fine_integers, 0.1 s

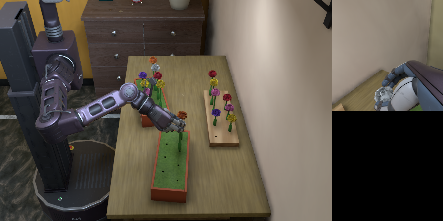R 519 -445 204, 72 24 -65, 34 -94 3, 29, tips 13 18 105, 20 57 105, 5 60 106, -9 35 51, -18 34 47. Base. Camera 402 -1257 965, 6 76 -65, 100 -8 0
51865,-44543,20440,-27085,-4869,-12553,2853,1291,1760,10462,1979,5724,10518,520,6022,10556,-857,3497,5102,-1837,3387,4660,0,0,0

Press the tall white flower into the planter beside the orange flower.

51895,-44551,20187,-27083,-4871,-12557,1316,1441,3110,10162,1929,5274,10418,521,5272,10306,-861,3506,5077,-1811,3393,4669,-11,-15,-1
